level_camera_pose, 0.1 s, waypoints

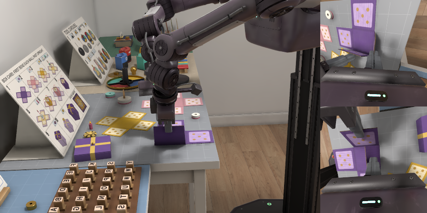R -32 491 1140, 4 95 -30, -100 5 3, 0. L -6 491 1059, 2 92 39, -4 39 -92, 0. Base. Camera 568, -2 37 93, 100 6 0
R492623535504595470400505503000 L499623515502592539496539408000 B500500500

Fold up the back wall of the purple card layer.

R498627535496595471400498505000
